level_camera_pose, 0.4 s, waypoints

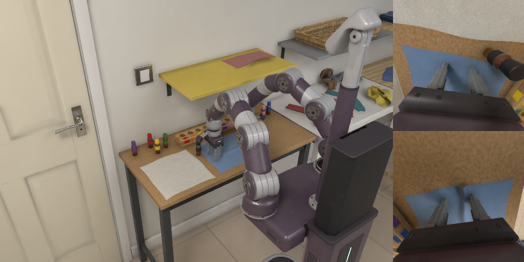R 219 1014 1453, 0 100 0, 51 0 -86, 50. L 63 1014 1359, 0 100 0, -50 0 86, 49. Base. Camera 1027, -1 54 84, 100 2 0
R555753613500600500551500414050 L516753590500600500450500586049 B500500500

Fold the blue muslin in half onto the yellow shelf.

R555754613500600500551500414047 L516754590500600500450500586039
